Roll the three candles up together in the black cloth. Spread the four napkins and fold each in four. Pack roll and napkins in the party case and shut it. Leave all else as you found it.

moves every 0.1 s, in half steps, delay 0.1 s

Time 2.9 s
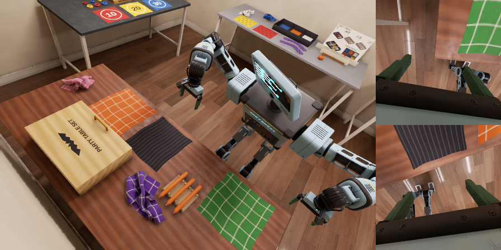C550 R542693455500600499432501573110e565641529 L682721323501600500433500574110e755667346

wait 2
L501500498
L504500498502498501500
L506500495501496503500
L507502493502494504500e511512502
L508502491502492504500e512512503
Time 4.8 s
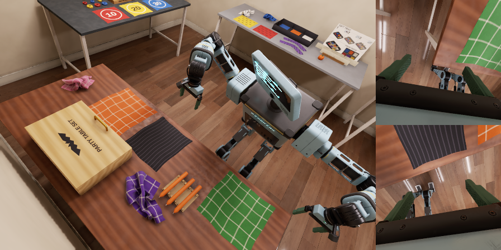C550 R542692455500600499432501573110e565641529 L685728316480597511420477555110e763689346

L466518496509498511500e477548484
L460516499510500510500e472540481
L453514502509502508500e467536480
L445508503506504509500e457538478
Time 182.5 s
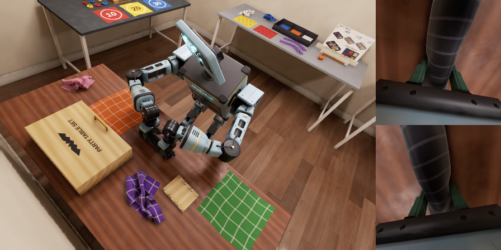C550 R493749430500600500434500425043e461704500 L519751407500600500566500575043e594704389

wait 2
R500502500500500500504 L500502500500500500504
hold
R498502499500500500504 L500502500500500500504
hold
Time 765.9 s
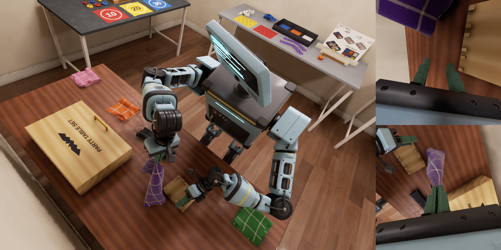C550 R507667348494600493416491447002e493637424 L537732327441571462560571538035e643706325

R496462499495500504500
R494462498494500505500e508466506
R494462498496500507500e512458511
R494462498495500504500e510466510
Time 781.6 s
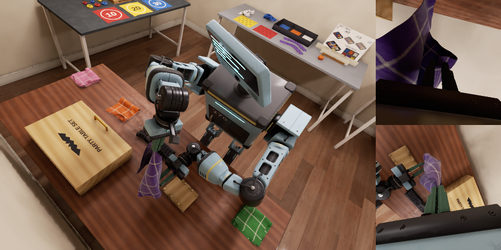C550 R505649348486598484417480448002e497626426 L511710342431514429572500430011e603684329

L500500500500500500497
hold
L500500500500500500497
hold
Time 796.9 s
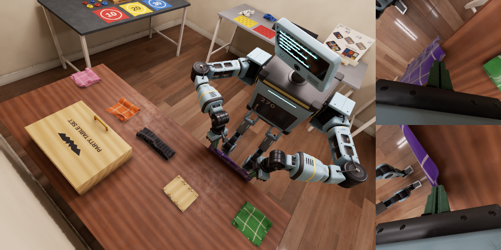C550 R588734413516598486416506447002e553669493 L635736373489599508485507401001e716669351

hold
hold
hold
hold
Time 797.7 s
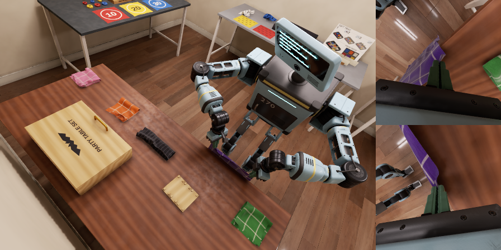C550 R588734413516598486416506447002e553669493 L635736373489599508485507401001e715669351

hold
hold
R500500500502500501500
hold
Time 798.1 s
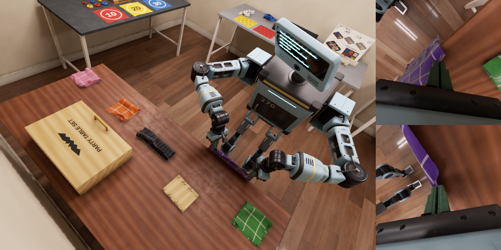C550 R588734413516598486416506447002e553669493 L635736373489599508485507401001e715669351

B501500500
B509500500
B522500500
B536500500
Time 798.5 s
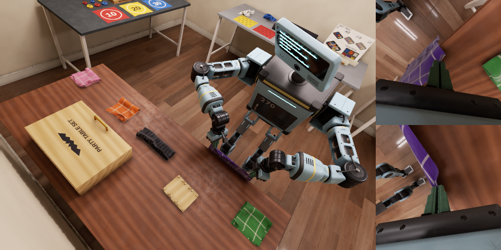C550 R588733412515598486415506447002e552669491 L635735373489599508485506401001e715669350

L496506492 B548499500
B556499500
B559500500
B557500500
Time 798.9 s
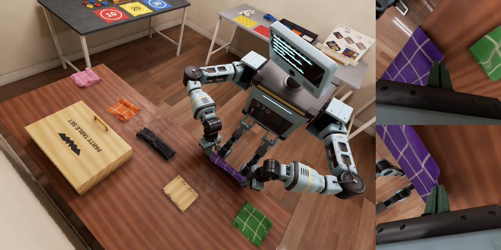C550 R575734397516598486415506447002e539669477 L622736358489599508485507401001e702669336

B551500500
B541500500
B528500500
L502496504500500500500 B513500500
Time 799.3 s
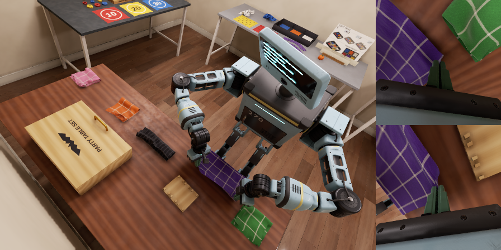C550 R560734380516598487415507447002e525669460 L607736340489599509485507401001e688669319

L504496505
R504496505
hold
hold
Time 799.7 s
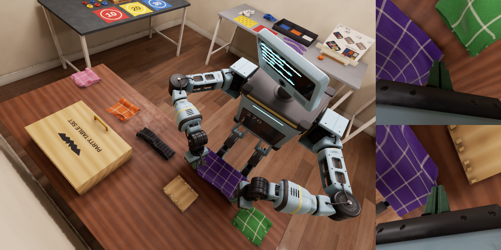C550 R559733378516598487415506447002e523669457 L605735338489599509485507401001e686669316

hold
hold
hold
hold
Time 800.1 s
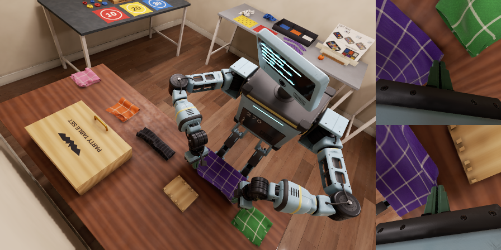C550 R558734378516598487415506447002e523669457 L605736338489599509485507401001e686669316

hold
hold
hold
hold
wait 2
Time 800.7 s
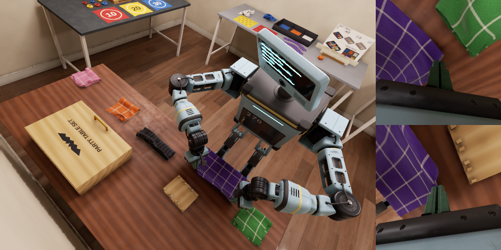C550 R558734378516598487415506447002e523669457 L605736338489599509485507401001e685669316

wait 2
R500502500 L498502499501498498500
R498504499501502498500 L498504499501496498500
R495506497504504498500 L498506496502492497500
R495506497505504496500 L495508494505488496500
R495510494506506495500 L493510493506484495500
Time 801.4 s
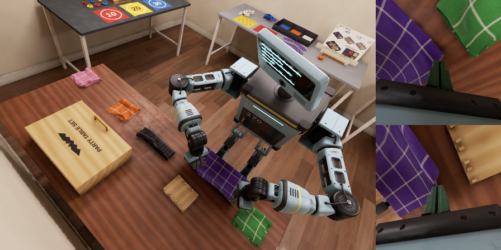C550 R558734378516598488415508448002e523669457 L605736338490599509488508401001e685670317

R493512493508508496500 L494512491507484493500
R492514494508508496500 L492512490507482493500
R492514494506508495500 L492512490507482493500
R493514496507508493500 L491512492507482493500
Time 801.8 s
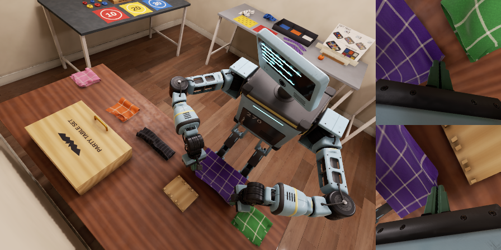C550 R557737376520598492412514454002e524672454 L603739336494599514502514401001e681672317

R493514496509508494500 L491514492508484491500
R492514494511508495500 L492514490507484490500
R492514494511510495500 L492514490507484490500
R493516496509510494500 L492516490507486490500
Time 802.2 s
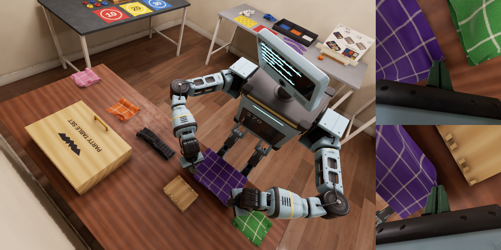C550 R555740375524597496411521460002e525673451 L601742334498598519514519403001e678674318

R494516498511510495500 L494516491506488492500
R494516498511508495500 L494516491507490493500
R493516496509508494500 L494516491507490493500
R494514498508506496500 L496514492506492492500
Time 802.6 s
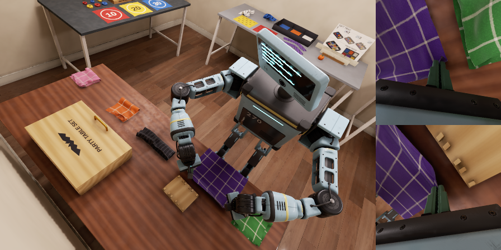C550 R554743374529596502409528468002e527675448 L599745333502597525524523406001e674676320

R494512501507504497500 L496510495504494493500
R496508499506502499500 L496508495
R497506501504502498500 L499506494499498497500
L501504496
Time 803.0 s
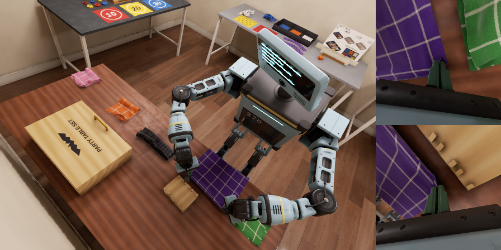C550 R554746373532595505409532473002e528678446 L598748332505596529529526408001e670678322

hold
hold
hold
hold
R497500501501500503522 L502500497500500500522
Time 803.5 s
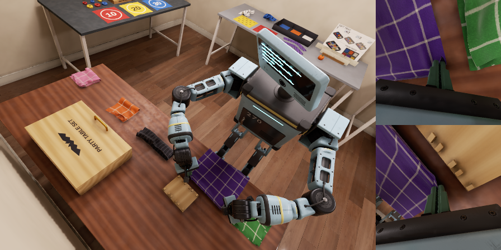C550 R554746373533594506410533473002e528678446 L598748332506596529530526408001e670678322

hold
hold
hold
hold
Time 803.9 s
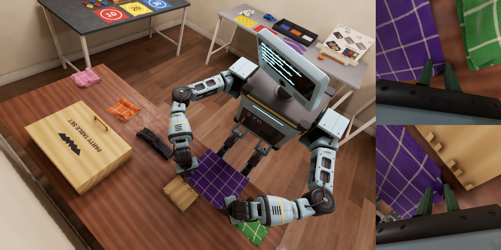C550 R553746373532595506409532474024e528678446 L598748331506596529530526408023e670678322

hold
hold
hold
L501500498
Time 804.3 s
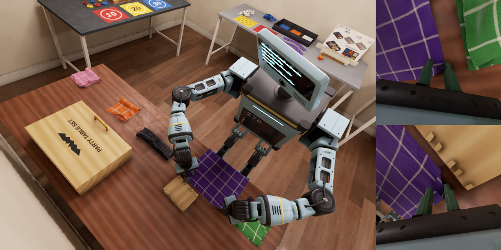C550 R553746373532595506409532473024e528677446 L598748331506596529530526408023e670678322

hold
R500498500
hold
hold
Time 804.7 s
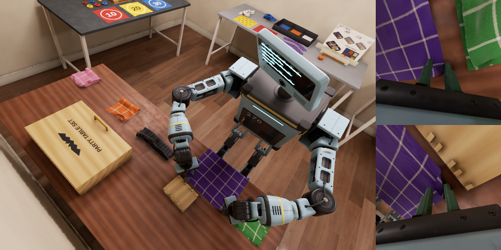C550 R553746373532595506409532473024e528677446 L598748331506596529530526408023e670678322

R499500502502498501500
L501500498
R500500500500500500500
hold
hold
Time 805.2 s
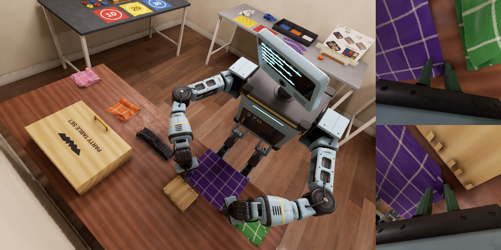C550 R553746373532595506409532473024e528677445 L599748331506596529530526408023e671678322

hold
hold
L501500503
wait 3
R498496499 L500496500497502501500
R498492499499500502500 L499492497
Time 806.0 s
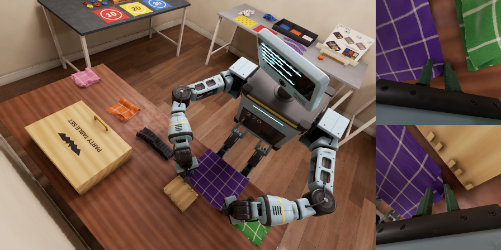C550 R553746373532595506409532473024e528677445 L599748331506596529530526408023e671678322

R496486499496500502500 L498486496498504503500e502484497
R496482499495500504500 L499480494497506505500
R494474501494498505500 L498472496494510505500
R498472503494494508500 L497472498491512506500
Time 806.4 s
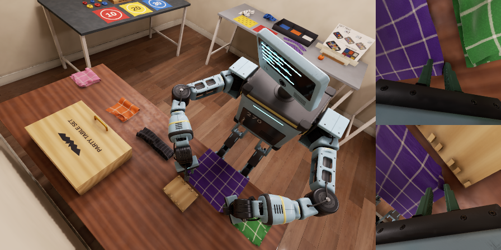C550 R552742373529596504409529472024e527675447 L598744330504597526526524406023e672675321

R499470504494492508500e492474509 L497470501491514506500
R501470506496490509500 L498468503492518504500
R501470506496490509500 L498468506492520504500
R501470506496490509500 L498468506489520505500
